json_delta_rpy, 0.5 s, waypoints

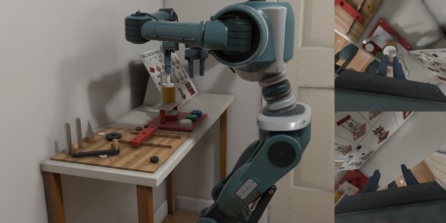R 348 -370 152, 0 0 -100, -48 -88 0, 59. L 379 -71 219, 0 0 -100, 47 -88 0, 15. Base. Camera -170 1353 455, 35 -90 -26, -93 -36 -3

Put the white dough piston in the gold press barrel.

{"right": {"position": {"x": -0.2, "y": 0.1, "z": -0.1}}, "left": {"position": {"x": 0.1, "y": 1.0, "z": -47.9}, "grip": 0.00}, "base": {"forward": 0.0, "left": 0.1, "turn_left": 0.0}}
